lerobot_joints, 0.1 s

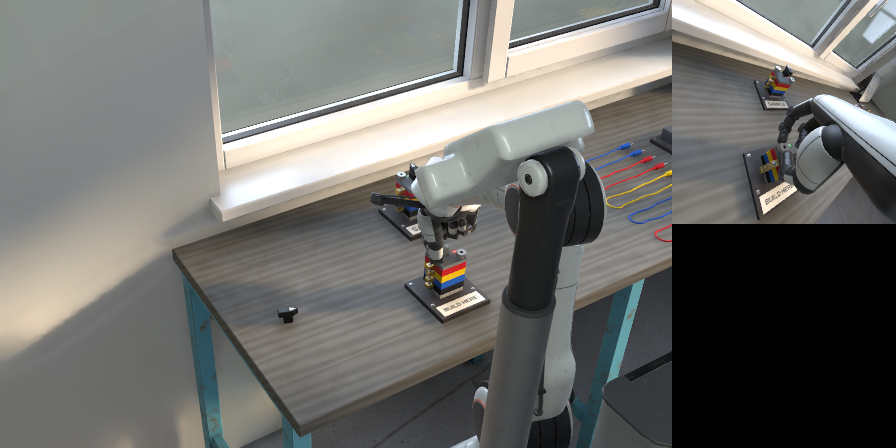R joints 17 -3 128 -52 29 55, 538 -195 95, 3 -4 -100, 72 -69 5, 0, tips 15 52 154, 34 80 157, 9 64 98, -14 59 88, -30 58 79. Torso joints 348. Base. Camera -514 642 1128, 70 -41 -59, -50 -86 0
{"j1.pos": 16.7, "j2.pos": -3.4, "j3.pos": 128.5, "j4.pos": -51.9, "j5.pos": 29.3, "j6.pos": 55.2, "grip.pos": 0, "thumb_x.pos": 15.4, "thumb_y.pos": 51.6, "thumb_z.pos": 153.9, "index_x.pos": 34.4, "index_y.pos": 79.5, "index_z.pos": 156.6, "middle_x.pos": 9.1, "middle_y.pos": 63.5, "middle_z.pos": 98.5, "ring_x.pos": -13.8, "ring_y.pos": 59.5, "ring_z.pos": 87.9, "little_x.pos": -30.4, "little_y.pos": 58.0, "little_z.pos": 79.0, "t1.pos": 348.1, "forward.pos": 0.0, "left.pos": 0.0, "turn_left.pos": 0.0}

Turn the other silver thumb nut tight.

{"j1.pos": 16.6, "j2.pos": -3.4, "j3.pos": 128.5, "j4.pos": -52.0, "j5.pos": 29.3, "j6.pos": 55.3, "grip.pos": 0, "thumb_x.pos": 25.2, "thumb_y.pos": 59.4, "thumb_z.pos": 149.9, "index_x.pos": 28.4, "index_y.pos": 72.5, "index_z.pos": 151.5, "middle_x.pos": 9.0, "middle_y.pos": 63.5, "middle_z.pos": 98.6, "ring_x.pos": -13.8, "ring_y.pos": 59.5, "ring_z.pos": 88.1, "little_x.pos": -30.0, "little_y.pos": 58.0, "little_z.pos": 79.0, "t1.pos": 348.0, "forward.pos": 0.0, "left.pos": 0.1, "turn_left.pos": 0.0}
